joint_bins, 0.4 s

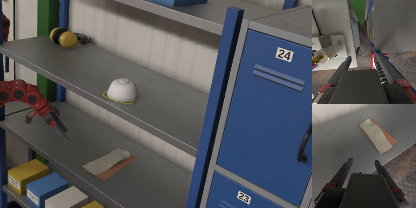R joints -10 10 -30 33 -87 -32 -1, 586 -192 114, 48 -35 -81, -59 -81 0, 70. L joints 68 36 -30 5 17 -40 -1, 622 357 236, 0 0 -100, 0 -100 0, 80. Torso joints 801. Camera -446 -1409 1057, 73 53 -43, 63 -76 13

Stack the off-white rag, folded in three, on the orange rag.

done
